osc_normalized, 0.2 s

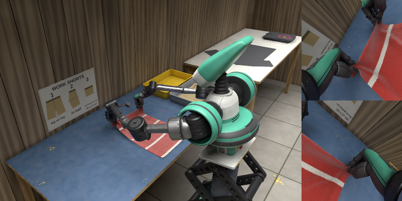R 690 -109 53, 4 1 -100, 100 3 4, 1, tips 14 36 125, 22 50 126, 2 52 127, -13 47 122, -28 49 110. L 705 113 56, 3 -3 -100, -77 64 -4, 0, tips 17 -37 124, 22 -53 126, 2 -49 126, -12 -47 122, -28 -49 109. Base. Camera -410 1087 1035, 55 -67 -50, -78 -63 -3

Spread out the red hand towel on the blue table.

[0.050, 0.002, -0.067, -0.003, 0.025, -0.011, 1.00, 0.000, 0.000, 0.000, 0.000, 0.000, 0.000, 0.000, 0.000, 0.000, 0.000, 0.000, 0.000, 0.000, 0.000, 0.000, 0.053, -0.001, -0.063, 0.019, 0.018, -0.031, 1.00, 0.000, 0.000, 0.000, 0.000, 0.000, 0.000, 0.000, 0.000, 0.000, 0.000, 0.000, 0.000, 0.000, 0.000, 0.000, 0.000, 0.000, 0.000]
